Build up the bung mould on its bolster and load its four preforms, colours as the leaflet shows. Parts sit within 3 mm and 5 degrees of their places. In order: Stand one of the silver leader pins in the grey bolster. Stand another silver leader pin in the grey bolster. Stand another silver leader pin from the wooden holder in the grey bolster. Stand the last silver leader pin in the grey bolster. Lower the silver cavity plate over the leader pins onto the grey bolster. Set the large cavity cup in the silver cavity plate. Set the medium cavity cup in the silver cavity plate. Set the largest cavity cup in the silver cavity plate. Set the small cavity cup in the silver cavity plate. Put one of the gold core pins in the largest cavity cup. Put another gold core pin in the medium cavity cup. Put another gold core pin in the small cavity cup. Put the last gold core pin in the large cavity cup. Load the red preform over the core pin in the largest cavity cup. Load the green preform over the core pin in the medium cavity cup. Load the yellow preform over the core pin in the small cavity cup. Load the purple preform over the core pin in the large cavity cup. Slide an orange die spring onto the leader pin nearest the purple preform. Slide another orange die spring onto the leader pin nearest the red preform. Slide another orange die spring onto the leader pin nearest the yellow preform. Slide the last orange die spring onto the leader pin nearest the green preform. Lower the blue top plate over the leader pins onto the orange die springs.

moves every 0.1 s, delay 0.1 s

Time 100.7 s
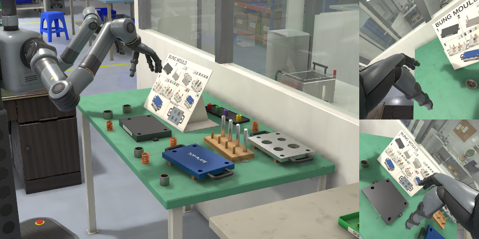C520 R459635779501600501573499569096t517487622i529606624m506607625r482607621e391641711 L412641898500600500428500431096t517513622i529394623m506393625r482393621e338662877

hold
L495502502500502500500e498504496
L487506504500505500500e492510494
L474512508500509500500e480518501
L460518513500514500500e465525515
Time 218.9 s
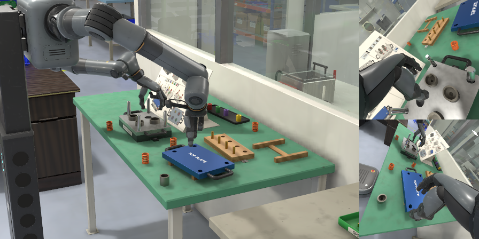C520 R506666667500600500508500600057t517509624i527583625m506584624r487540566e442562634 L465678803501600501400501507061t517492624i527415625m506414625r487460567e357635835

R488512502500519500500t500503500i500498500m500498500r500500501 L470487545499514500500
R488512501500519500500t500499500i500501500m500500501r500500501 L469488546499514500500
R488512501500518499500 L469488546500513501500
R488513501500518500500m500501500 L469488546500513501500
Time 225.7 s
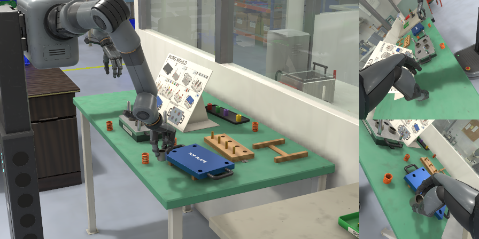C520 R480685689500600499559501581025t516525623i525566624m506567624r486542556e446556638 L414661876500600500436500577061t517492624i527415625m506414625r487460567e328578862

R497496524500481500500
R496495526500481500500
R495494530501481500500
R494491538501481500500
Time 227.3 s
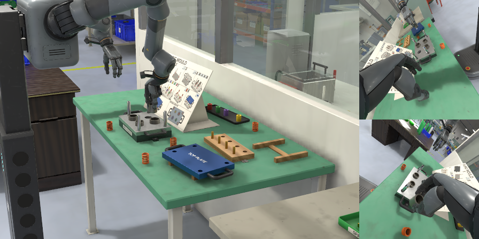C520 R468664768501600500458501591025t517525623i525566624m506567624r486542556e475546694 L414661876500600500436500577061t517492624i527415625m506414625r487460567e328577862

R492497554501491500500
R492500555501491500500
R492502555500491500500e500521540
R492503554500491500500e497523541
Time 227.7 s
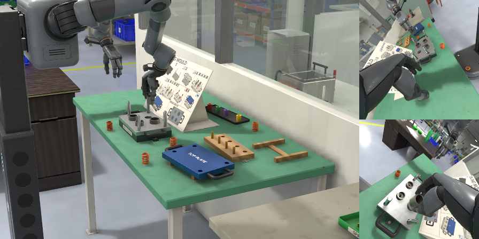C520 R465664789501600500447501585025t517525623i525566624m506567624r486542556e476551706 L414661876500600500436500577061t517492624i527415625m506414625r487460567e328577862

R491506553501491500500e495528538
R492516546501491500500e493536535
R494525537501492500500
R497533523501495500500
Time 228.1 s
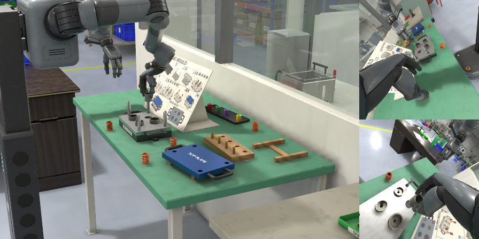C520 R461671812500600499434501576025t517525623i525566624m506567624r486542556e473569726 L414661877500600500436500577061t517492624i527415625m506414625r487460567e328578862

R499537511501497500500
R500534503501498499500e492530509
R500528500501499499500e493522506
R500517499e496514504
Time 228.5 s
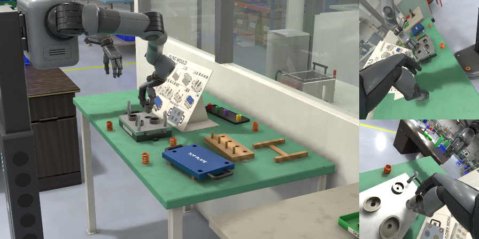C520 R461684815500600500432500573025t517525623i525566624m506567624r486542556e470581730 L414661876500600500436500577061t517492624i527415625m506414625r487460567e328577862

R499509499
hold
hold
hold
